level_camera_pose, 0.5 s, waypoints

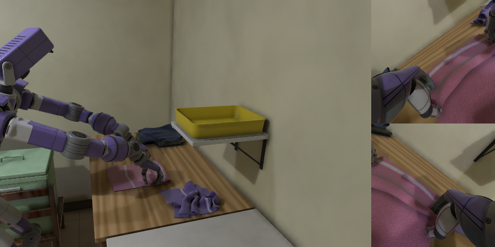R -144 711 1243, 1 100 0, 94 0 35, 40, tips 15 20 124, 21 76 125, 4 73 125, -13 72 121. L -232 711 1459, 0 100 0, -94 0 -35, 45, tips 15 -16 124, 21 -75 125, 4 -77 125, -13 -72 122. Base. Camera 731, 1 30 95, 100 -4 0
R464678561501600500594500535040t500500500i500500500m500500500r500500500 L442678615500600500406500465045t500500500i500500500m500500500r500500500 B500500500

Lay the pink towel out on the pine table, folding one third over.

R462678560500600500594500535046t500498500i500505500m500503500r500504500 L441678614500600500406500465026t501489499i500502500m499501499r500497500
